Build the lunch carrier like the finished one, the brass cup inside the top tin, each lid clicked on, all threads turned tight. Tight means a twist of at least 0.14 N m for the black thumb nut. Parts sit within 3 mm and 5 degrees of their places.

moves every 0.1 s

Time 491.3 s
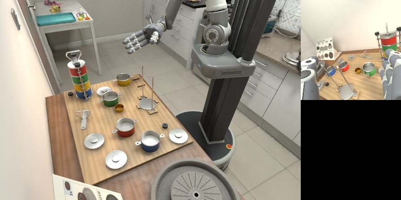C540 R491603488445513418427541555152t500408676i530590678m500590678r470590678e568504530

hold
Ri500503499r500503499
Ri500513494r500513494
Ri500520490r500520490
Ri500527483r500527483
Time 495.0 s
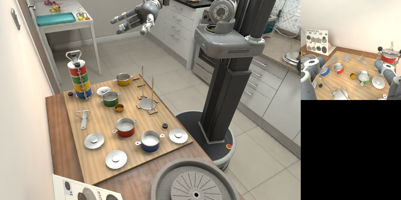C540 R482579469445537425424516564119t500425676i530624657m500568678r470624657e574471518

R491510469519498502500t500507500m500488500
R493510470519498502500t500507500m500488500
R493510470519497502500t500508499m500488500
R494511470519497501500t500508500m500488500
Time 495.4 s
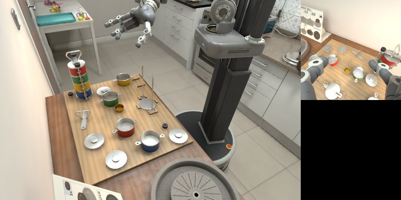C540 R478584456447556436422496562096t500434676i530624657m500553678r470624657e577470512

R494511470519497501500t500509500m500488495
R495511470519496501500t500509500m500488489
R496510471517495500500t500510499m500487483
R496509473515496500500t500510499m500490487
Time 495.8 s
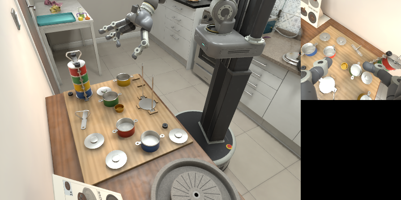C540 R476590443450571450418480553068t500444676i530624657m500535664r470624657e574471509

R497507480512497500500t500510499m500497493
R498504487508498500500t500512492m500498498
R499502491505499500500t500512488
R499502491504499500500t500512484
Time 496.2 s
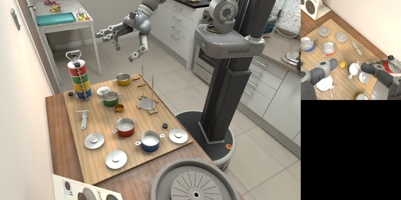C540 R475591437452576457416474548050t500459667i530624657m500532660r470624657e570472506

R499503491504499500500t500510492m500496499
R499503491504499500500t500508501i500496504m500486495r500496504
R499503492504499500500t500496504i500501500m500500501r500501500e499501487
R499503492504499500500t500499497m500504502e500501486
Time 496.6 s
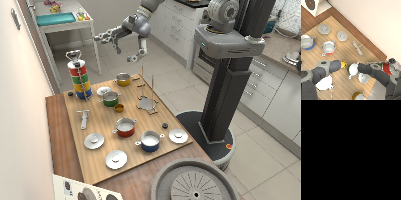C540 R475593433452578460415471545039t500465663i530624658m500527659r470624658e570472500

R498503491505498499500t500500495i500501499r500501499e501502482
R499503488506498499500i500501499r500501499e501503480
R499503486506498500500m500501500e501504479
R498504487505498500500
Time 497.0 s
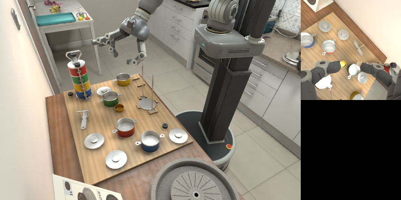C540 R474594428455582465414469539042t500466658i530623658m500531660r470623658e570473492

R498504487505498500500
R498502489505499500500
hold
R500500499
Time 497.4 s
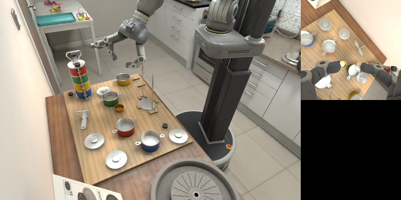C540 R474595424455584469413467536042t500466658i530623658m500531660r470623658e571475485

hold
hold
B504500502
B515500509
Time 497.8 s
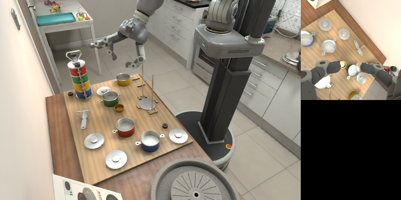C540 R473595424455584469413467536042t500466658i530623658m500531660r470623658e570475485

B530500518
B543501524
R498502499 B547501527
B542501524
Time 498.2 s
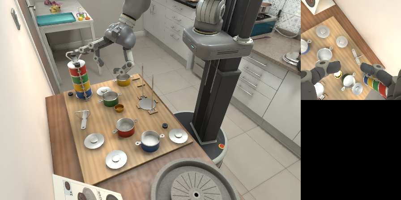C540 R461596411458584466410467530042t500466658i530623658m500531660r470623658e556475479

B530501517
R502498501 B514500508
hold
hold
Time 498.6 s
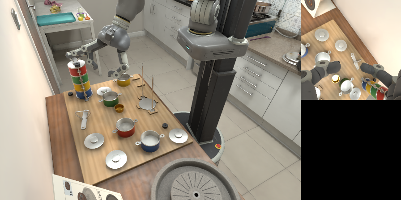C540 R459595406458584465410467528042t500466658i530623658m500531660r470623658e549475476

hold
hold
hold
hold
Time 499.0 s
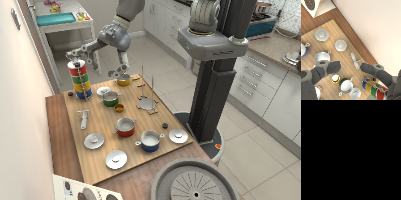C540 R458595407458584465410467528042t500466658i530623658m500531660r470623658e549475476

R497515495
R493531490
R491543485499498502500
R490547483499496503500
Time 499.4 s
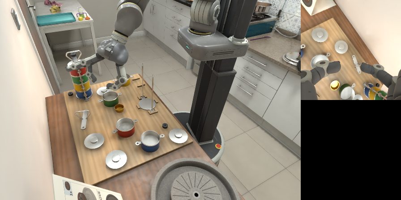C540 R455610402458583464410466526042t500466658i530623658m500531660r470623658e540480471

R490549484500495503500
R489549482500494504500
R489550481500494504500
R490550482500494504500
